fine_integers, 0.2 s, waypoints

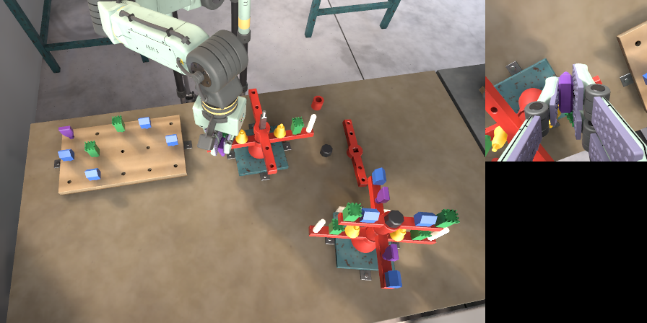R 771 -5 162, 0 0 -100, -43 -90 0, 11. Camera 1126 -23 776, -45 8 -89, 13 99 2
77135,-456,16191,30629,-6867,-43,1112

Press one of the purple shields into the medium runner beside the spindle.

77048,5486,17591,31332,-2404,86,49
